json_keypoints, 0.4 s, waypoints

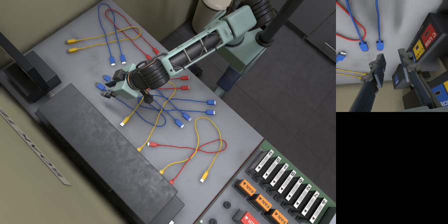R 664 -118 919, 26 -51 -82, 90 44 1, 30. Base. Camera 851 229 1786, -31 -15 -94, -69 71 12
{"arm": {"points": [632.0, -56.6, 1016.5, 641.1, -129.4, 918.4, 685.9, -107.3, 918.8]}, "base": [0.0, 0.0, 0.000]}

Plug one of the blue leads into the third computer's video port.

{"arm": {"points": [639.2, -106.7, 1005.8, 632.6, -179.4, 907.3, 680.9, -167.0, 907.6]}, "base": [-0.3, 0.3, 0.000]}
